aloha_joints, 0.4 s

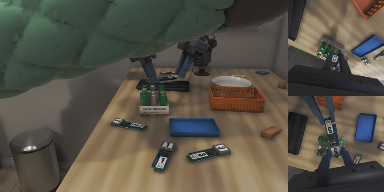R joints 111 34 -102 121 -96 83 -84, 683 -36 125, 34 -6 -94, -15 -99 0, 34. L joints 102 16 -99 79 122 -101 54, 786 -49 127, -40 6 -91, -15 -99 0, 21. Torso joints 467. Base. Camera 326 -696 359, 41 83 -37, 89 -45 -2
[1.787, 0.287, -1.726, 1.382, 2.121, -1.768, 0.943, 0.19, 1.933, 0.587, -1.783, 2.106, -1.680, 1.446, -1.468, 0.31, 0.467, 0.000, 0.000, 0.000]

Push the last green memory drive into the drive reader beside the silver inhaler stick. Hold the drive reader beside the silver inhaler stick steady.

[1.786, 0.291, -1.725, 1.393, 2.122, -1.764, 0.950, 0.00, 1.933, 0.587, -1.783, 2.106, -1.680, 1.446, -1.468, 0.22, 0.467, 0.000, 0.000, -0.001]
